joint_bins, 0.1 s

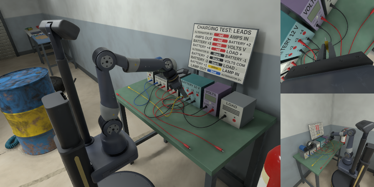R joints 10 11 93 -19 52 38, 497 -135 155, 38 -33 -86, -63 -78 2, 11. Torso joints 398. Base. Camera -215 -815 723, 45 75 -48, 82 -56 -10

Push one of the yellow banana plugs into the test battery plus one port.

121 128 128 134 126 117 0 128 128 128 128
